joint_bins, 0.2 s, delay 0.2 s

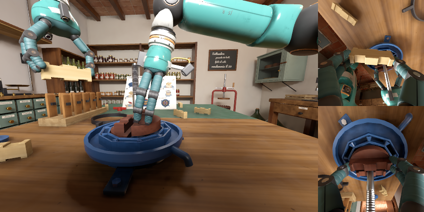R joints 102 56 -59 111 -87 88 95, 470 -61 98, 7 21 -98, -96 29 0, 86, tips 0 -54 145, 12 49 147, -12 49 147. L joints 120 56 -69 78 -65 103 10, 527 123 203, -18 -15 -97, 71 -70 -2, 90, tips 0 56 146, 12 -52 146, -12 -51 146. Torso joints 404. Base. Head -14 8. Camera 189 -22 152, 96 -24 -14, -24 -97 0

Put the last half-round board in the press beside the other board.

125 128 127 129 125 126 128 145 128 128 128 128 128 128 128 128 128 128 128 128 128 128 128 128 151 128 128 128 128 128 128 128 128 128 128 128 128 128 128 128
